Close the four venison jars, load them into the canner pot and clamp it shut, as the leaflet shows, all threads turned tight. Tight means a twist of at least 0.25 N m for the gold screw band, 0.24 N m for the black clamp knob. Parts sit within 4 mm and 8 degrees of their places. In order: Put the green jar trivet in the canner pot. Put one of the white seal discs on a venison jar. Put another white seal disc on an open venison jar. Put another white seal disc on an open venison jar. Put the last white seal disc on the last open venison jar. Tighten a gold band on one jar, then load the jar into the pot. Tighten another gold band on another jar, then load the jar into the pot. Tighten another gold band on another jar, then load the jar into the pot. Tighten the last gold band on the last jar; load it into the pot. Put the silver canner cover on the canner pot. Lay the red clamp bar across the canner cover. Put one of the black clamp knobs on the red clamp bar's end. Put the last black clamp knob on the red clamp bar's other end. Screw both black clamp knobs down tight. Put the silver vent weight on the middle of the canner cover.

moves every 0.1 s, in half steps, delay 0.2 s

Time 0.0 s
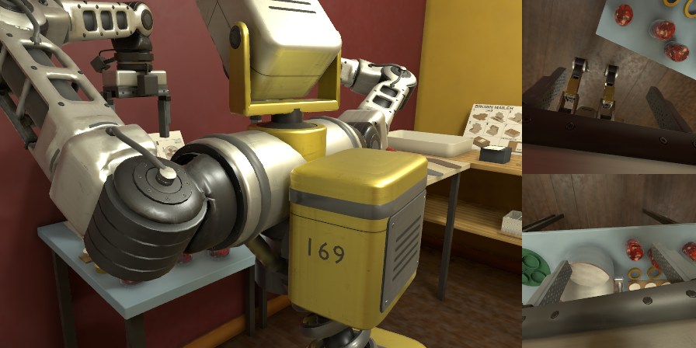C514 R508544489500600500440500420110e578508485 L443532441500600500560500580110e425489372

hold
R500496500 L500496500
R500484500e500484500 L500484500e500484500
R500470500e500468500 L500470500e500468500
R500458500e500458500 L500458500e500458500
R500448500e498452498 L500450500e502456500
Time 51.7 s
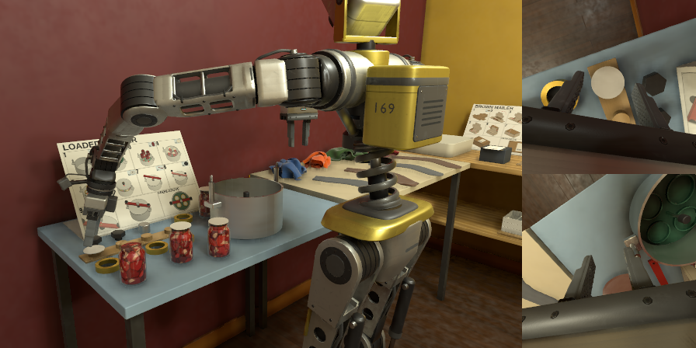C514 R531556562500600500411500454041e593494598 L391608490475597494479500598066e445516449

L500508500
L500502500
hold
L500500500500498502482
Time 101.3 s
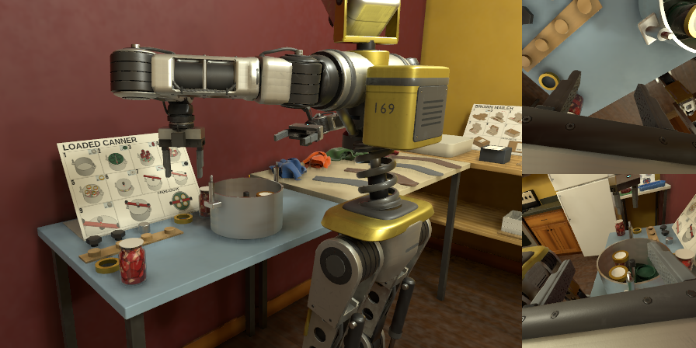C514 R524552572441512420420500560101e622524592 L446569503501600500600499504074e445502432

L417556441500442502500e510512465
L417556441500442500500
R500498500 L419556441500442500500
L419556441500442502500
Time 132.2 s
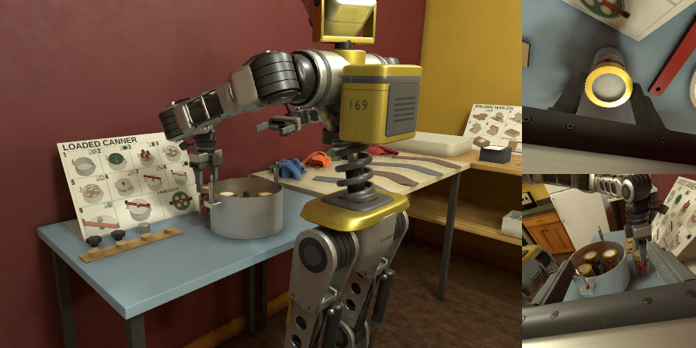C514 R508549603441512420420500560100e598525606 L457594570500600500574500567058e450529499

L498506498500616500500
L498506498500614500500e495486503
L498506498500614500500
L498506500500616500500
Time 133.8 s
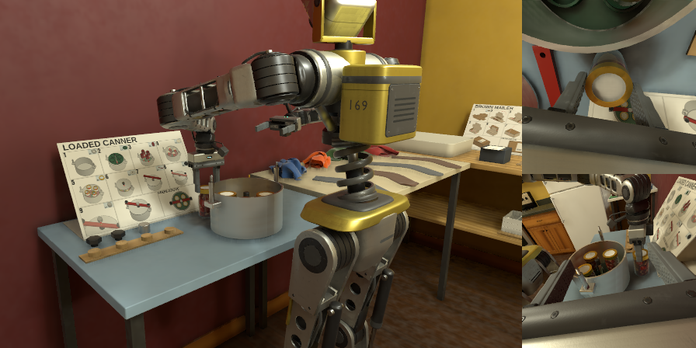C514 R508549603441512420420500559100e598525606 L457595570500600500408500460058e448522501

L500506500500504500500
hold
L500504500
L500500500
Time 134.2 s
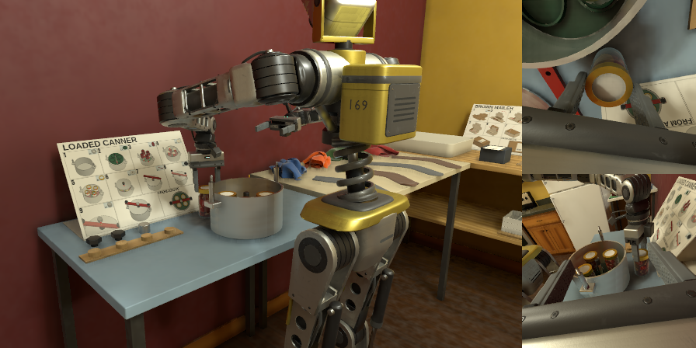C514 R508549603441512420420500559100e598525606 L457595570500600500405500470058e448521501

L500492500
L500472500500494500500
L500446500502486500500
L500428500500466500500
L500416502500444500500
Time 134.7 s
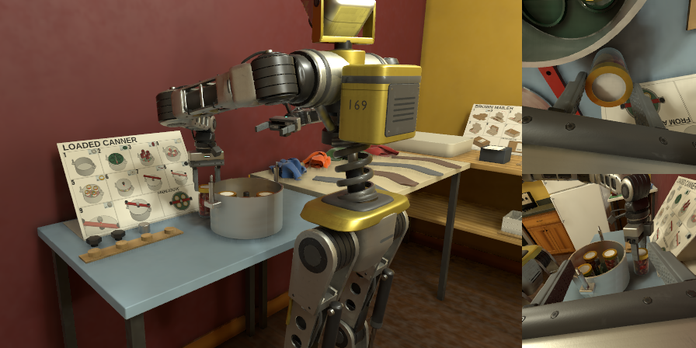C514 R508549603441512420420500559100e598525606 L457591570500600500406500467058e447519500

L500416502500424500500e491462496
L500420500500408500500e492464497
L502424498500400500500e494462499
L502426500500398500500e496464499
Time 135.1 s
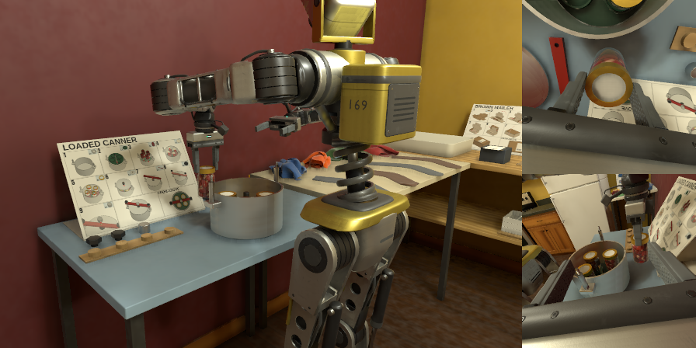C514 R508549603441512420420500559100e598525606 L457574570500600500432500427058e445511499

L504430499500396500500e498470500
L513434498500396500500e498470498
R497502491 L528446493500396500500e498476500
R496504479 L543458489500396500500e502482500
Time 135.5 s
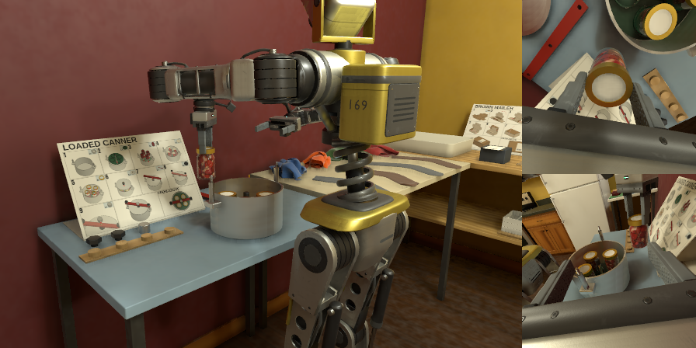C514 R508549603441512420420500560100e598525606 L458558570500600500503500400058e444504499

R487508457e513498498 L555466487500396500500e502484502
R479512433 L566472485500396500500e505486507
R476512420 L568476484500396498500e505486507
R474516416 L568478484500396498500e508486512
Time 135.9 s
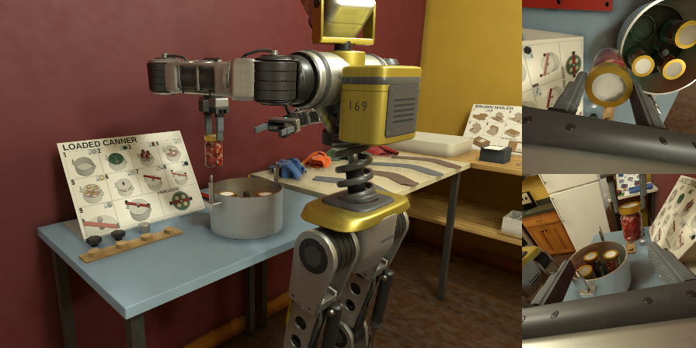C514 R506550596441512420420500559100e600525606 L468549567499600500574501432058e445500499

R472514418 L568476484500398500500
R472514418 L566478485500402500500
R465512421 L553480487500418500500
R457512423 L541486489498438498500
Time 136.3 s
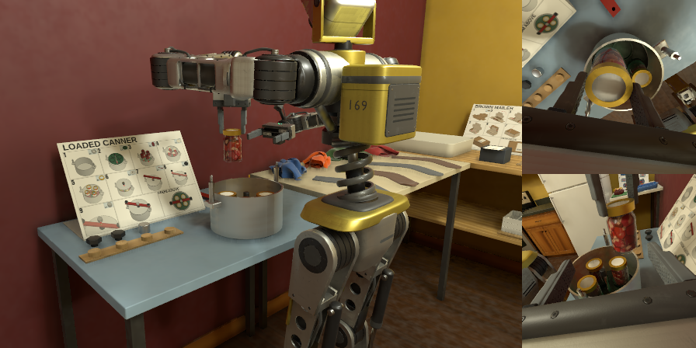C514 R500553578441512420420500559100e600528605 L483545563499600500600501504058e447497502

R454510429 L523492494500462498500
R456508437e460512497 L511494498500480500500
R469506458
R484504477
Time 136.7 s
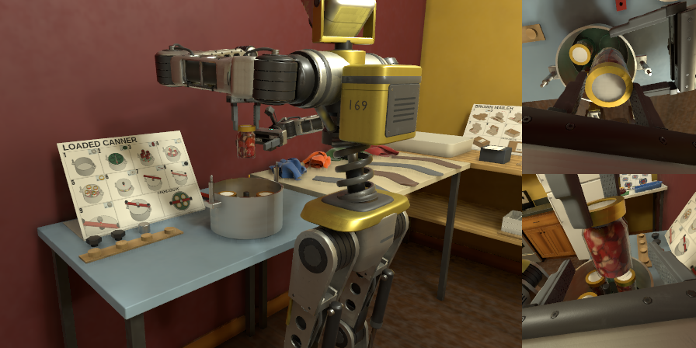C514 R491556561441512420419500559100e592533604 L490542561500600500590500543058e448496504

R494502491
hold
hold
R500500500500500500460
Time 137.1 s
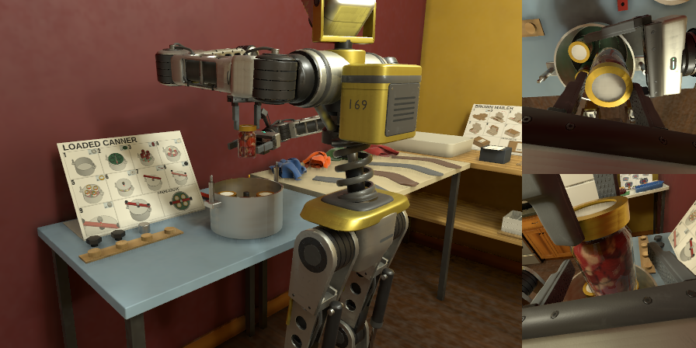C514 R487557556441512420420500560100e590533604 L490542562500600500590500544058e448496504

R500500500500500500460
R500500500500500500460
R500500500500500500460
R500500500500500500490
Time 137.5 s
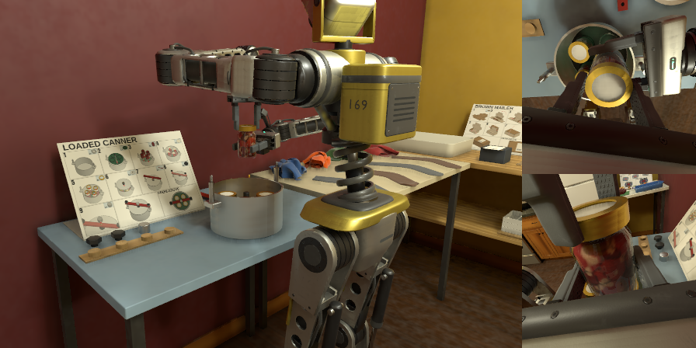C514 R487557556441512420420500560060e590533604 L490542562500600500590500544058e448496504

R500500500500500500490 L502498500
R500498500500500500490
hold
L500498498500508500500
R500500500 L500498498500544500500
L500500500500584500500
L502500500500602500500e500502500
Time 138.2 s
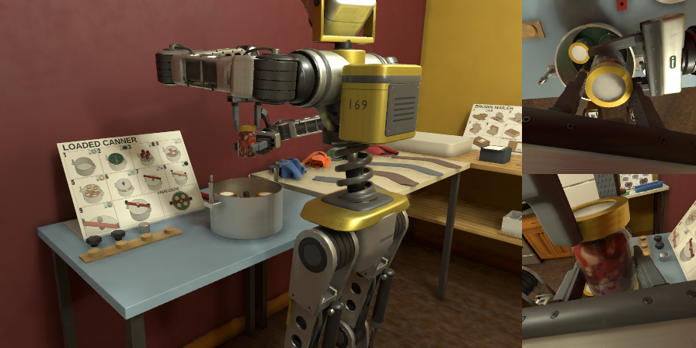C514 R487557556441512420420500560060e590533604 L490542561500600500595500531058e448496504

L500500500500604500500
L500498498500604500500
L500498498500606500500
L500500500500606500500e502500502
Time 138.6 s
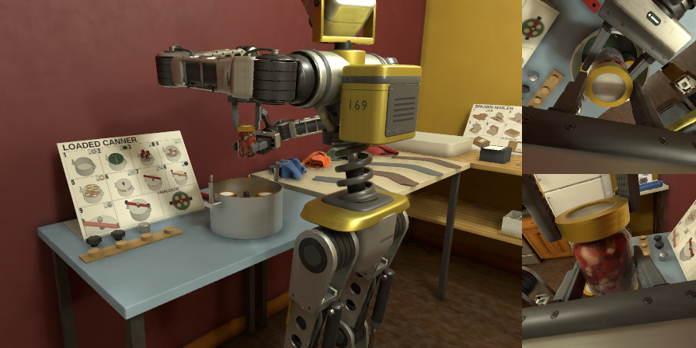C514 R487557557441513420420500560060e590533604 L491542562500600500589500455058e448498504

L500500500500604500500
L500498498500604500500
L500498498500606500500
L500500500500606500500e500502500
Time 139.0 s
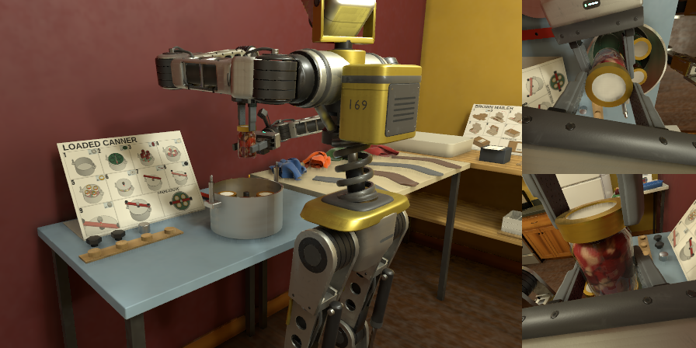C514 R487557557441513420420500560060e590533604 L491543561500600500529500404058e448499504

L500500500500604500500
L500500500500604500500
L500500500502606500500
L500500500502606500500e498500498
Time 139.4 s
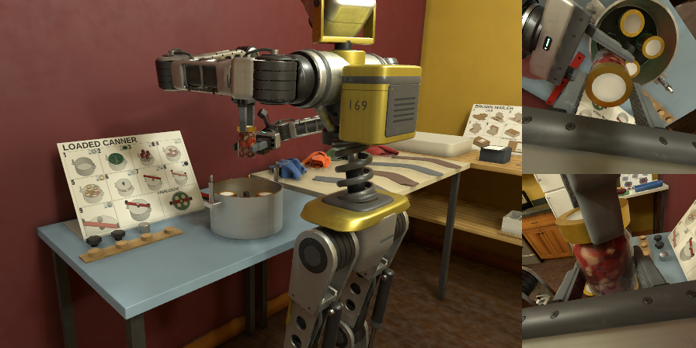C514 R487557557441512420420500560060e590533604 L491543561500600500452500412058e448500504

L500500500500604500500
L500500500500604500500
L500500500500598500500
L500498500500562500500
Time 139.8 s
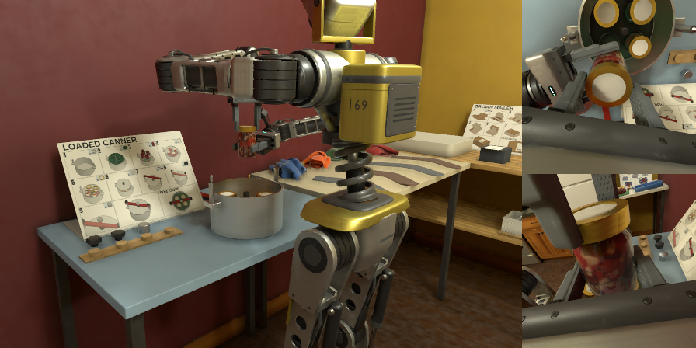C514 R487557557441512420420500560060e590533604 L491543561500600500403500474058e448500504

hold
hold
L500500500
hold
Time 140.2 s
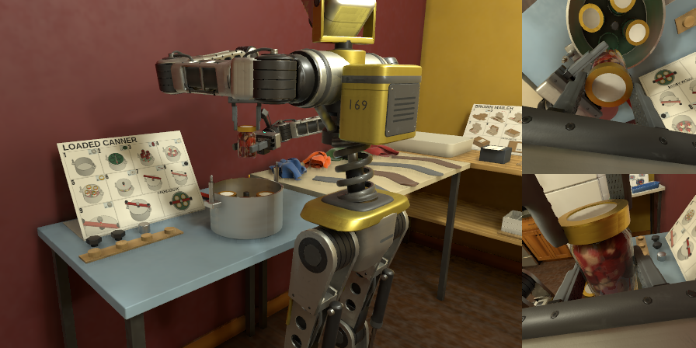C514 R487557557439512422421500561060e591534604 L490543561500600500400500499058e448501504

hold
hold
R503498496
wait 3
R501498496502496500540
hold
R500500500
R502500502500498500500
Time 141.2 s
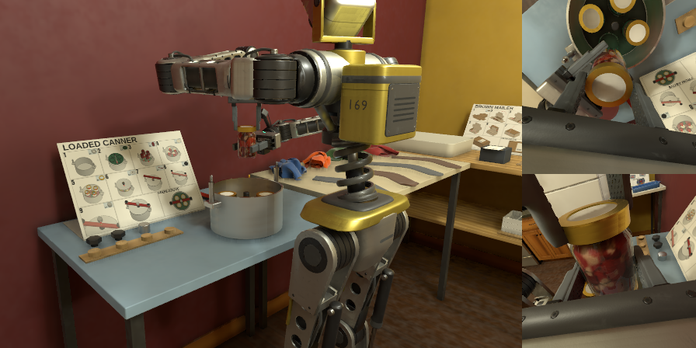C514 R487556556440512421420500561090e590533604 L490543561500600500400500500058e448501504

R505500507
R510498514
R523496530 L500500500
R541494556 L500504500
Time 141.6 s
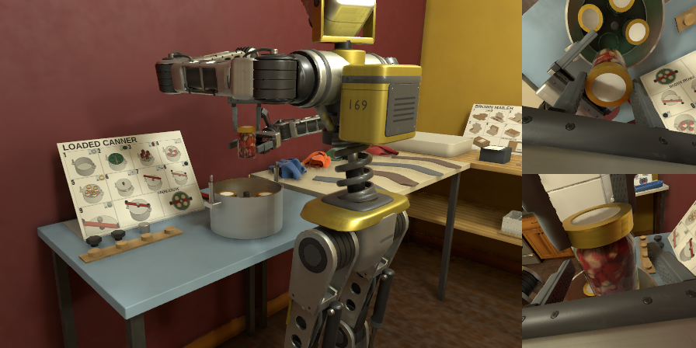C514 R488556557441512420420500560100e591533604 L490543561500600500400500501058e448501504

R556490575 L502516500500498500500
R562488584e548474504 L502534500500494500500e497512495
R562488584e542472503 L500556500502488500500e497524493
R559488580 L500576498500486500500e497540493
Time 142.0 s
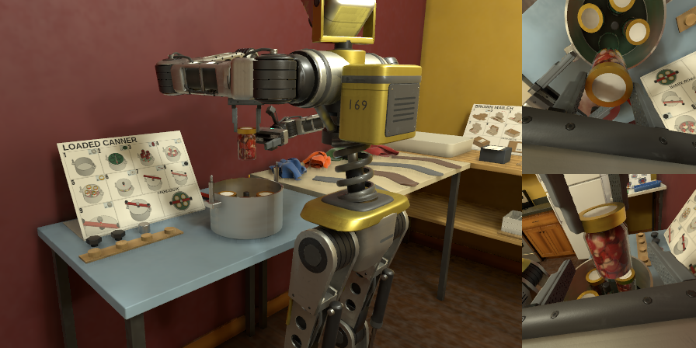C514 R498554570441513421420500560100e601529605 L491546561500600500400500500058e448503504

R548490563 L500588498500484500500e501544496
R530494540 L500590500500482500500e503544496
R513498519 L500590498500484500500e505544497
L502590498500484500500
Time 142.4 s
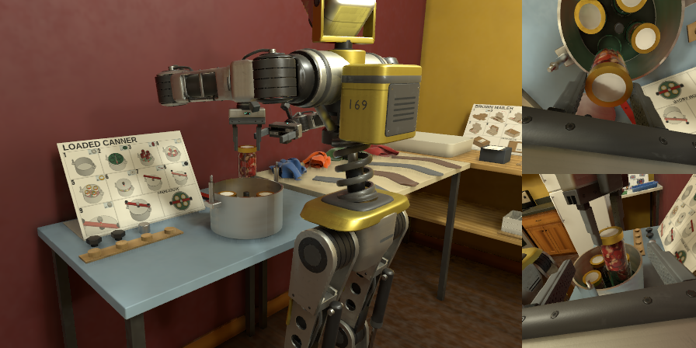C514 R509552586441513421420500560100e607525605 L491564561500600500401500488058e448512503

L502580498500486500500
L502562500500488500500
L500542500500492500500
L500522500500496500500
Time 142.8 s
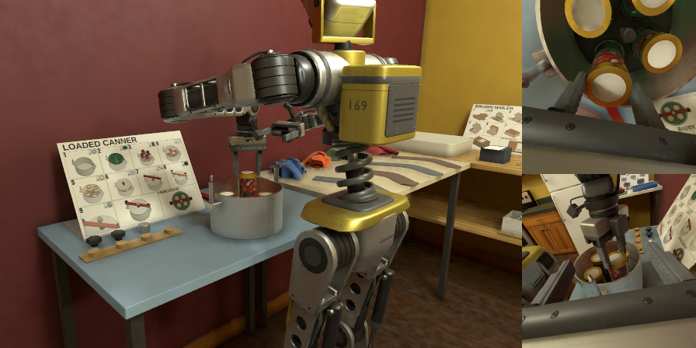C514 R510552587441513420420500560100e607525605 L491583561500600500403500477058e450522502

L500506498
hold
hold
L500498500
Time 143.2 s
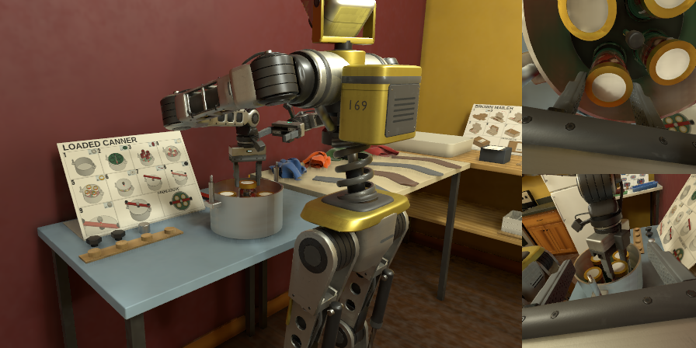C514 R510552587441513420420500560100e607525605 L491588561500600500403500474058e450523502

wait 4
R500500502
hold
R500500500
hold
hold
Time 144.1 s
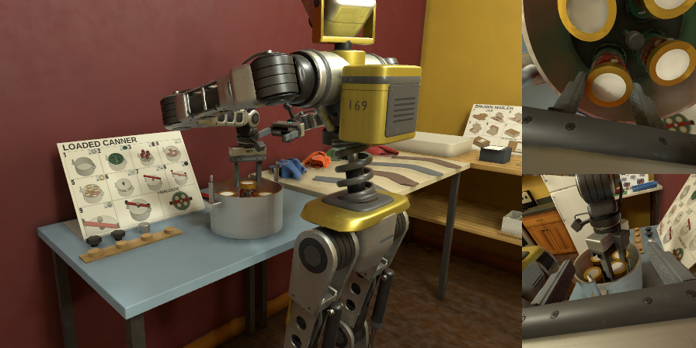C514 R510552588441513420420500560100e607525605 L491588561500600500403500474058e450524502

L500500500
L500506500
L500512498
L498516498
L498514500
L500512500
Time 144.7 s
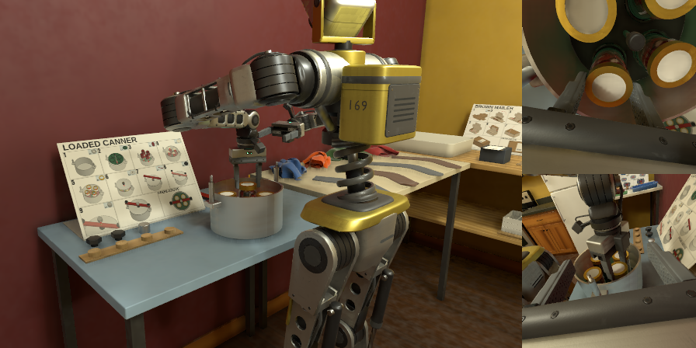C514 R510552588441513420420500560100e607525605 L491590561500600500403500474058e450525502

L500506500
L500502500
hold
hold
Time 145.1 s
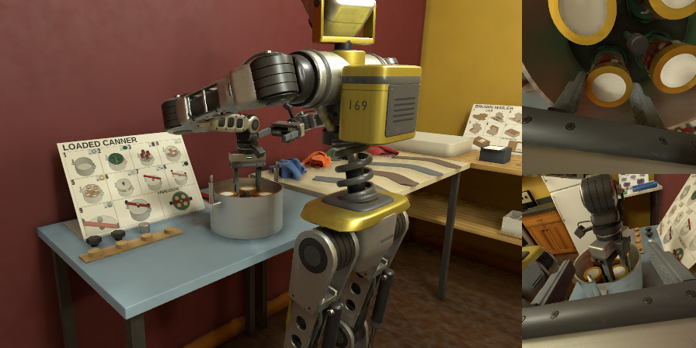C514 R510552588441513420420500560100e607525605 L491593561500600500403500474058e451526502

L500500498500500500515
hold
hold
hold
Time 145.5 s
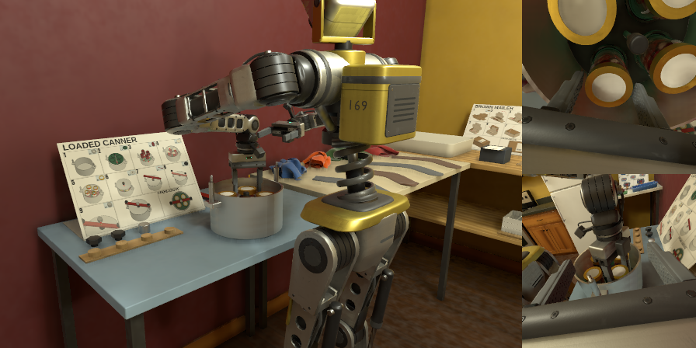C514 R510552588441513420420500560100e607525605 L491593561500600500403500474073e451526502

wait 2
L500500500
R500498500e502504500 Le498502500
Re504512501 L500498500e496508499
Re506516501 Le494514501
Re506518503 Le494516501
Re506522503 Le494516501
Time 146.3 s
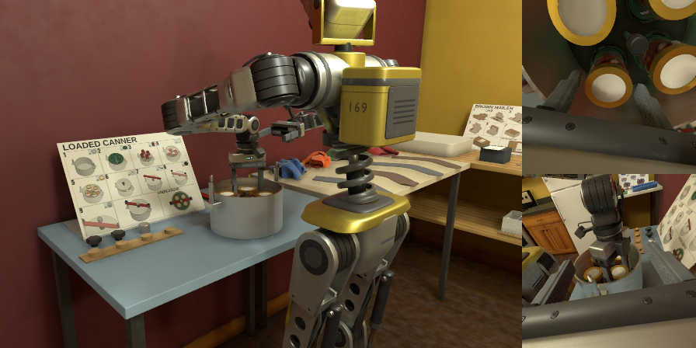C514 R510552588441513420420500560100e607527605 L491593561500600500403500474073e450528502

Re506522501 Le496516501
R500500500e504520501 L500500500e496516501
Re504514501 Le498512502
Re502510500 L500502500e498510500
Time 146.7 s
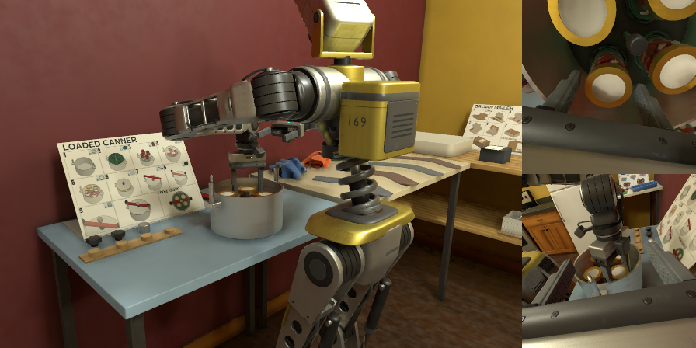C514 R510552588441513420420500560100e609532605 L491593561500600500403500474073e449531502

hold
hold
R500502500
R500506502502500500500 L502496500
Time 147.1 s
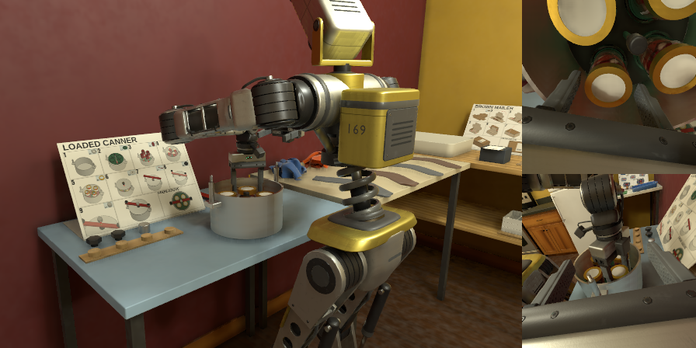C514 R510552588441513420420500560100e609533605 L491593561500600500403500474073e449533502

R495510507509500497461 L500490500
R488524522525498494500 L492472497500498500500
R479540537544498492500 L483458493500496500500
R472558554563494487500 L464452484500492500500
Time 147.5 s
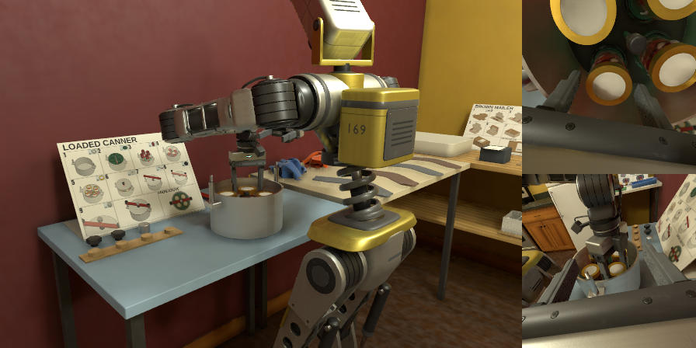C514 R509555590442521422419496559060e607532606 L490590560500600500404500473073e448531502

R468572567576490483500 L442452471500488500500
R464576575581486480500 L421458462500484500500
R465576581583484476500e427464511 L410466456500482500500
R467574585584480472500e413462507 L405470453500482500500
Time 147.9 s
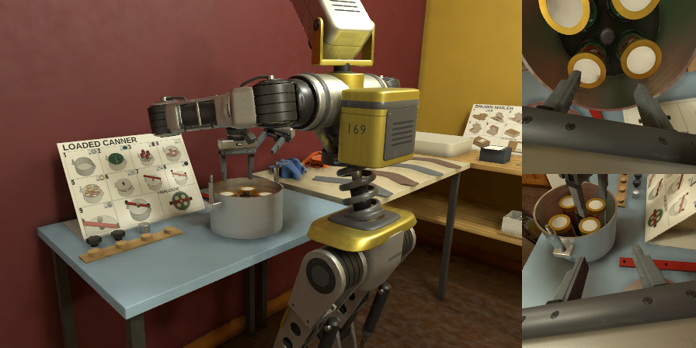C514 R502570604452565441414477545061e595527609 L478580555500600501406500465073e442526492

R467572585583476468500e409466498 L405470453500482500500
R469568584579474465500 L405470453498480500500
R471560582573474464500 L403472452498480500500e484482430
R476548569559478468500 L403472452500480500500e488478431
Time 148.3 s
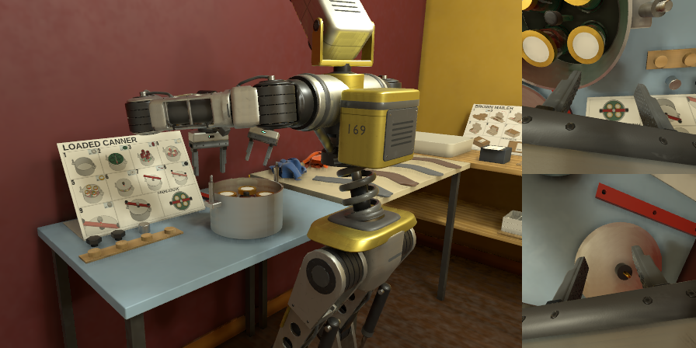C514 R494587625482598492402483510061e575521609 L454572543500600500413500450073e435522475

R481536551545482474500 L403472452500480500500e492482440
R490524531527488483500 L403472452500480500500e495484446
R496512513514496492500 L403472452500480500500
R499504506 L405470453498482500500
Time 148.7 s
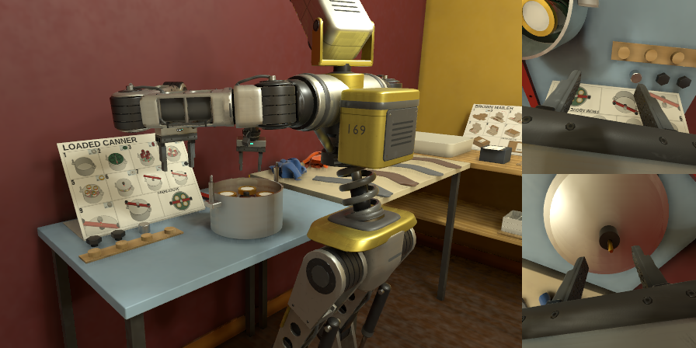C514 R491594634498598519400499496061e559521604 L435567534500600501421501439073e433518461

L404470455498482502500
L406474455500480502500
L410474456500482500500
L425478462500484500500
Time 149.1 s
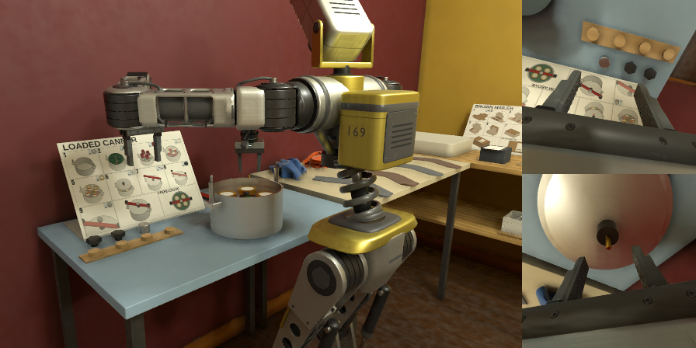C514 R490594635499598521400500496061e558521604 L414560523500600501431501428073e433516454

L442484471500488502500
L464490484500494502500
L483494493500496502500
Le500492498
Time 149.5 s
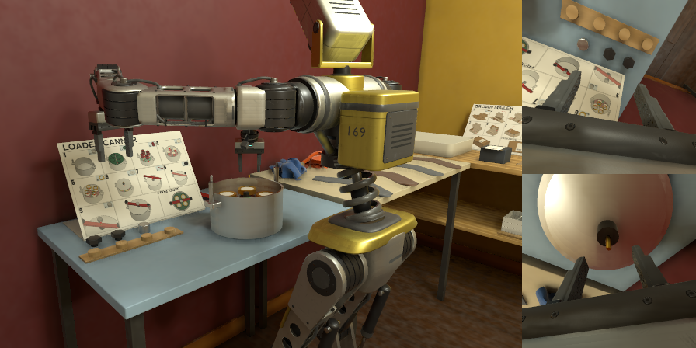C514 R490594635499598521400500496061e558521604 L401556517501600501438501422073e433515454

hold
hold
hold
R500500500500496500500
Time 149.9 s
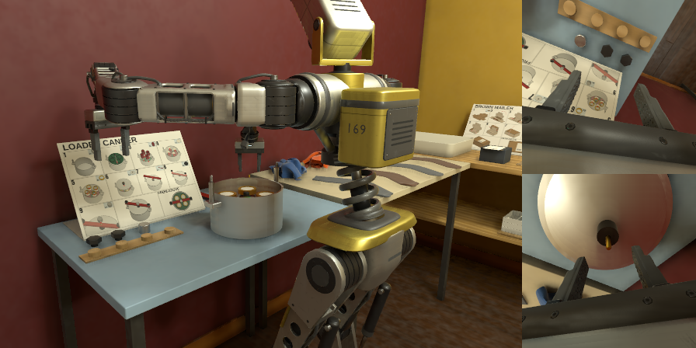C514 R491594635499598521400500496061e558521603 L400556517500600501438500421073e433514453

R500500500500492500500
R500500500500484500500
R498500498500476498500
R498500498500472498500
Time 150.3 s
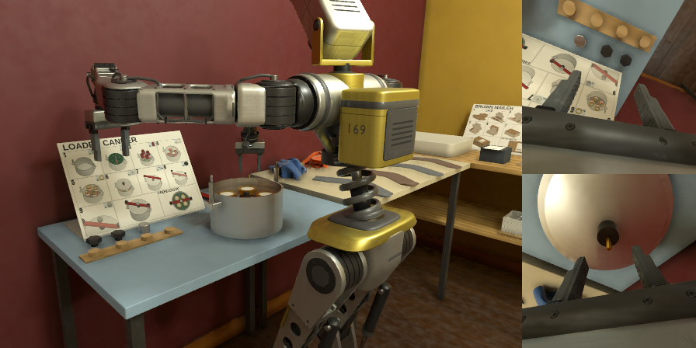C514 R490594635497598521401500489061e559521604 L400556517500600500438500421073e433514453

R498500498500474500500
R498500498500482500500
R498500500500490500500
R500500500
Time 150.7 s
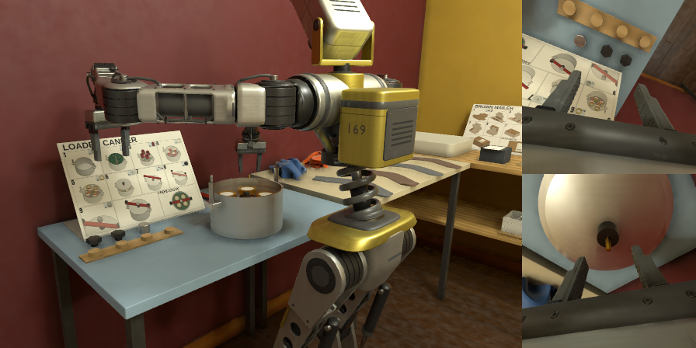C514 R490594634494598520404500471061e560520605 L400556517500600500438500421073e433514453

hold
hold
hold
R500506500
R500516500
